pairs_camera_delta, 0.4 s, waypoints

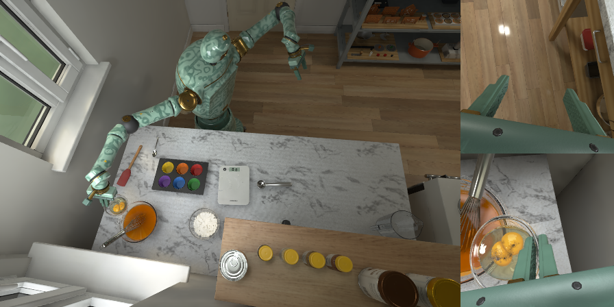R -603 244 1070, -22 71 67, -97 -18 -13, 6. L 409 -461 1257, 50 55 67, -47 82 -32, 78. Base. Camera 2055, -8 -39 -92

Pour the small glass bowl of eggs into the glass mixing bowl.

R: position x=+10 y=+9 z=-11 rotation rx=+5.5 ry=-13.4 rz=+0.7 grip=-5 | L: position x=+0 y=+0 z=+0 rotation rx=+0.0 ry=+0.0 rz=+0.0
